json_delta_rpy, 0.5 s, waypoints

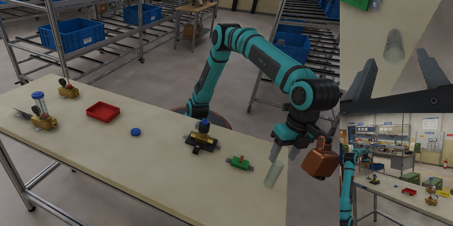R 799 259 138, 0 0 -100, -33 94 0, 58. Base. Camera 1328 -41 620, -82 -10 -57, -15 99 5

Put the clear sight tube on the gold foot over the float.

{"arm": {"position": {"x": 0.7, "y": -3.5, "z": -45.7}}}
